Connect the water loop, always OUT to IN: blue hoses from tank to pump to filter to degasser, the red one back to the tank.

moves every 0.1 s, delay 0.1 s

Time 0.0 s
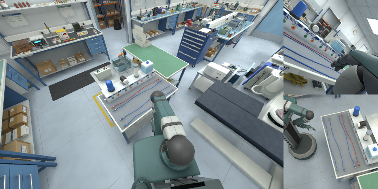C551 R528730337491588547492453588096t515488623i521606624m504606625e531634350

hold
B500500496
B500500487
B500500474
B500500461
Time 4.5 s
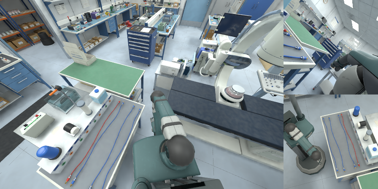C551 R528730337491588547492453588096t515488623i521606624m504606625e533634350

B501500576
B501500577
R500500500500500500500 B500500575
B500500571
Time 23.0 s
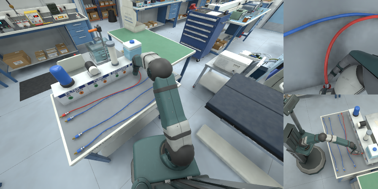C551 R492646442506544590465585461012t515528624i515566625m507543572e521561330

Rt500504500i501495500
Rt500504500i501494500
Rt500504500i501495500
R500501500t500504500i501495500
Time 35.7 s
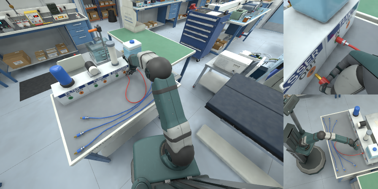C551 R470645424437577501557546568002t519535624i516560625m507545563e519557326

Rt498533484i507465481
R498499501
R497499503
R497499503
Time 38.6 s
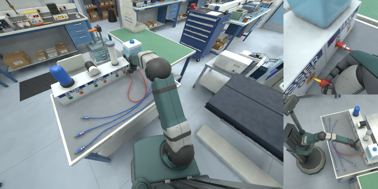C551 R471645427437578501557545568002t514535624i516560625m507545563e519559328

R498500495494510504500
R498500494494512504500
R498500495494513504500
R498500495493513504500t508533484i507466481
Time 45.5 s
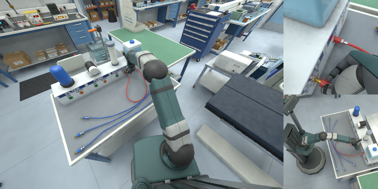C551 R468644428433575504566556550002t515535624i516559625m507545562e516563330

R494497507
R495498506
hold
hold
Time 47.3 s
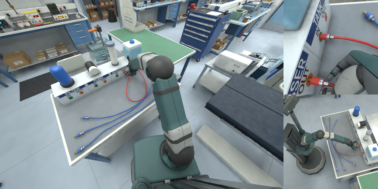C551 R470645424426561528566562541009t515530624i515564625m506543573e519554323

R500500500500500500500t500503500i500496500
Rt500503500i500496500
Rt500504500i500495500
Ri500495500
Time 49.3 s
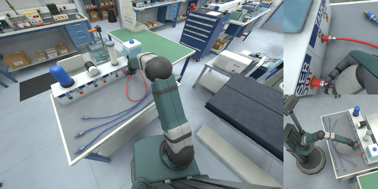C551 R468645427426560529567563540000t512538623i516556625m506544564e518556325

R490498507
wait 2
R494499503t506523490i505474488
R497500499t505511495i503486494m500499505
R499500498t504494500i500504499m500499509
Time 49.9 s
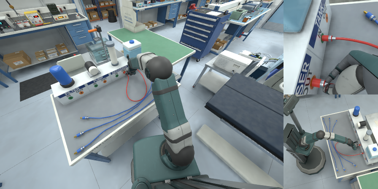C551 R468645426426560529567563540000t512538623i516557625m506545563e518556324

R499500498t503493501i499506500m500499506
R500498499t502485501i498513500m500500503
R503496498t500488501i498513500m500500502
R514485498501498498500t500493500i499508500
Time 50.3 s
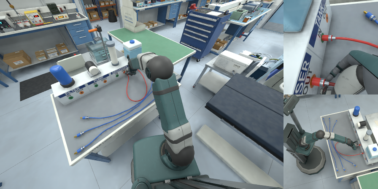C551 R469644425425560529566563541012t515528624i515566625m506544570e519555323

R526474499502496496500t500499500i500501500m500500502
R537471500505490491500m500500502
R542474502507483486500m500500502
R540482505508479483500
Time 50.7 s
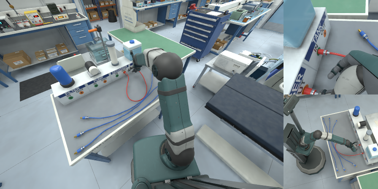C551 R482634425429566525567553551017t515525624i515570625m506543573e524549319

R534489507508478483500i500499500
R528495508508477482500
R525497508508477482500
R524498508507477482500
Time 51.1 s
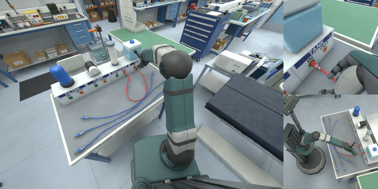C551 R496630427442581511556529578017t515525624i515569625m506543574e530547317

R522498508507477481500
R520499508507477481500
R520499508507478481500
R519500508507478481500
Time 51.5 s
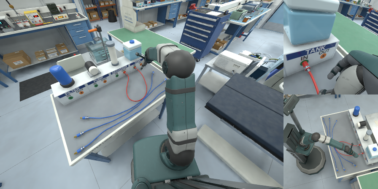C551 R506630430464593504531508595017t515525624i515569625m506543574e533547318

R518501508506478481500
R518501508506478480500
R519502507506478480500
R518503507506478480500
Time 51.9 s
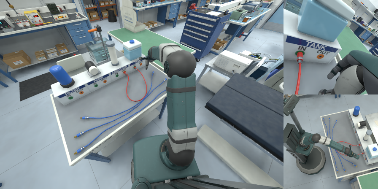C551 R515631434491599505498494600017t515525624i515569625m506543574e534548320

R518504507506478480500
R518506507506479479500
R519508507506479479500
R518511506505481480500
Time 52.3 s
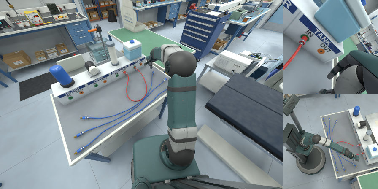C551 R524633437519597516464492593017t515525624i515569625m506543574e536550322

R516515506504483482500
R514519505503487486500
R511521504503491490500
R506514502502495495500
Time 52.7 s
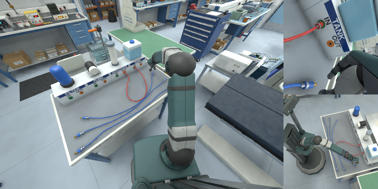C551 R531640440537589527443499582017t515525624i515569625m506543574e537552325

hold
hold
hold
R495503495503495496500t500496500i500504500
R491507492507490492500
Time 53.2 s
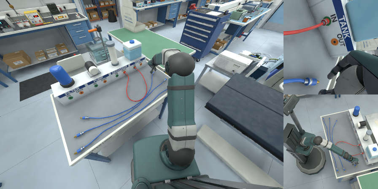C551 R532642440538588529440499580017t515525624i515569625m506543574e537553326

R494515495506491493500
R500523500504495495500
R503524504
R504519504t500506500i500495500
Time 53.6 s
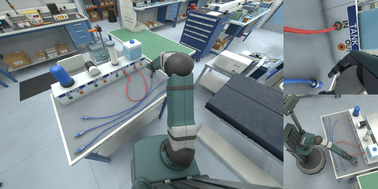C551 R530648439543581541432500573023t515521624i515573625m506544574e536554326

R503511502
R501504501500500500500i500495500
Rt500504500i500495500
Rt500504500i500495500
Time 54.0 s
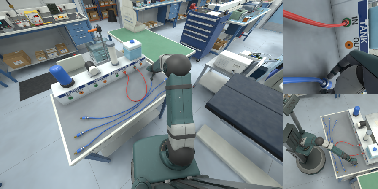C551 R531653440544580541432500573015t515526624i515569625m506544574e536556329

Rt500504500i500495500
Rt500504500i500495500
Rt500506498i501493498
Rt501520493i503480492m500500497
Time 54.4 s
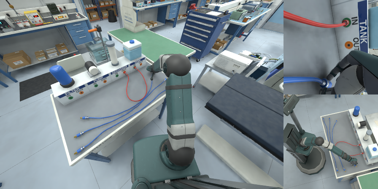C551 R531653440543580541431500573010t515529625i515565626m506544574e536556329

Rt504532486i506469485
Rt504533484i506469484m500500497
R500501500t504532485i506469485m500500497
Ri506469484m500500497
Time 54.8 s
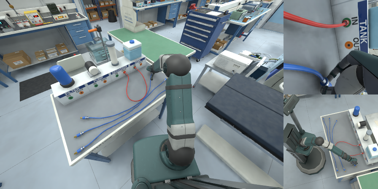C551 R531653440543580541431500573004t516534623i516560624m507544571e536556329

Rm500500497
R501502500m500500497
hold
Rm500500497
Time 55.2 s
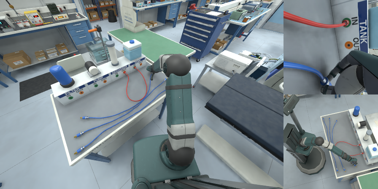C551 R531653440544580541431500573003t516534623i516561625m507544567e536556329

hold
Rm500500497
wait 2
R498489501500495495500m500501499
R495478502500490489500
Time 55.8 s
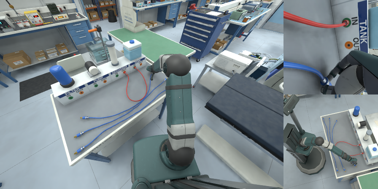C551 R531653440544580541431501572003t516534623i516561625m507544563e536556329

R493476502500485484500
R492483503500482481500
R492489504500480479500
R492493504501479479500
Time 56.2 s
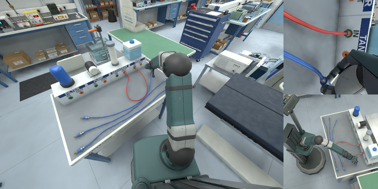C551 R528644442551568553418520554004t516534623i516561625m507545563e535554326

R492495503501480480500
R491496503501480480500
R491497503501479479500
R491499502501479479500
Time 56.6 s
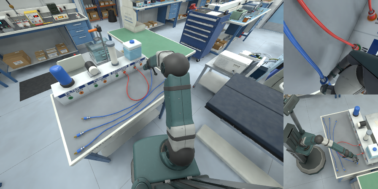C551 R524641444550551570415545528003t517535623i516561625m507545563e533554326

R491501501501479480500
R490502501501479480500
R489503501502479480500
R488505502502479481500t500529486i506468483
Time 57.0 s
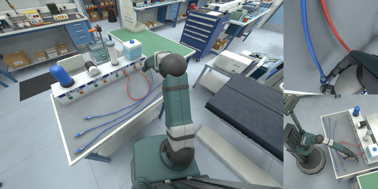C551 R520641445539536585428570503003t518535623i516561625m507545563e531555327

R485508506502481483500
R482509511501484486500
R480507516500490493500
R481504518
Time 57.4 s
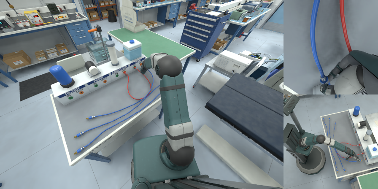C551 R512644449522527594447584488003t519535623i516561624m507545563e529558329

R489502512t501531485i506467483
R496501505
hold
hold
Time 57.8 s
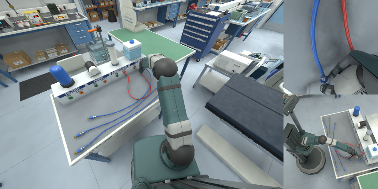C551 R508645453520527594447584487003t519535623i516561625m507545563e527563333

hold
hold
R500499503499497497500
R499498506497494494500
R500498505498495495500
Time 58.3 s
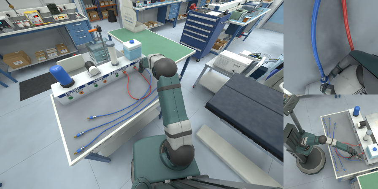C551 R507645453519528594450585485003t519536623i516561625m507545563e526563333

R501499503
hold
hold
R502500502498501500500
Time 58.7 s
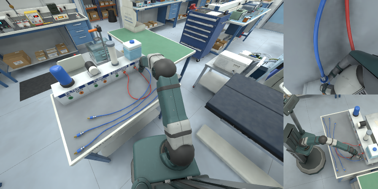C551 R506644454516529594454587481003t519536623i516561625m507545563e526564334

R501499503497500499500
R500500504
R499500505499500500500
R498500505
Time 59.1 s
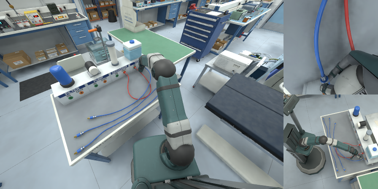C551 R506644455516531594455587479003t519536623i516561625m507545563e526565335

R498500505500501501500
R499500504
hold
hold
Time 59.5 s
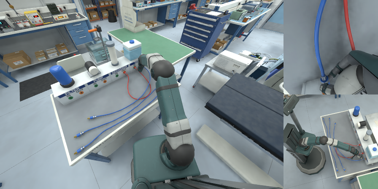C551 R505644456516532593455586478002t520536623i516562625m507545563e525567336

hold
hold
R501500503503498499500
R500500505505496497500
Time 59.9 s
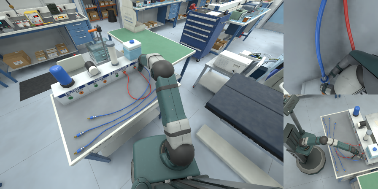C551 R505644457516532593455586478002t519536622i516562625m507545563e525567336

R499500506504497498500
R497500508
hold
R499499507
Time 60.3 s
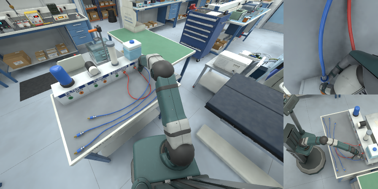C551 R504644458513529595458588479002t521536622i516562625m507545563e525567337

hold
R499499507
R500499507502500500500
R501498505502497497500
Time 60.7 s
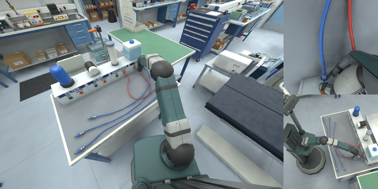C551 R503645458512529595458588478002t522536622i516562625m507545563e524568337

R502498504502494494500
R501499506501495496500
R500499507
R500499507
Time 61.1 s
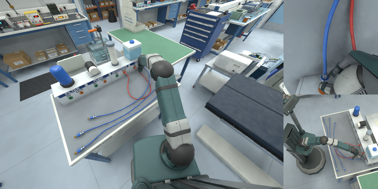C551 R503644458508529595465590475001t523537622i516561625m507545563e525568337

hold
hold
R499499503t498529487
R499500501t496521492i504474489m500500502
